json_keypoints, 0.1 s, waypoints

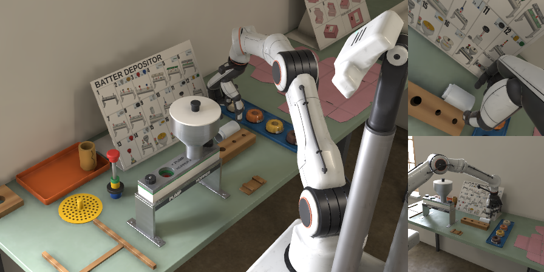R 631 -406 76, -37 3 -93, 92 -8 -37, 40, tips 22 24 177, 22 109 178, 9 62 106, -14 57 94, -31 56 85. Base. Camera -334 1040 1276, 48 -65 -60, -79 -61 3
{"arm": {"points": [675.9, -409.1, 187.2, 603.6, -403.3, 87.0, 659.4, -408.4, 64.6], "thumb": [21.5, 23.8, 176.6], "index": [21.6, 109.0, 177.8], "middle": [8.6, 61.9, 105.6], "ring": [-14.1, 56.9, 93.8], "little": [-30.6, 55.8, 84.6]}, "base": [0.0, 0.0, 0.000]}

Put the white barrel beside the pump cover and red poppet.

{"arm": {"points": [667.4, -409.7, 164.4, 596.0, -402.0, 63.8, 651.1, -408.1, 41.8], "thumb": [21.5, 24.0, 176.6], "index": [21.4, 108.5, 177.9], "middle": [8.5, 62.0, 104.8], "ring": [-14.2, 56.9, 93.2], "little": [-30.0, 55.7, 84.0]}, "base": [0.4, 0.3, 0.000]}
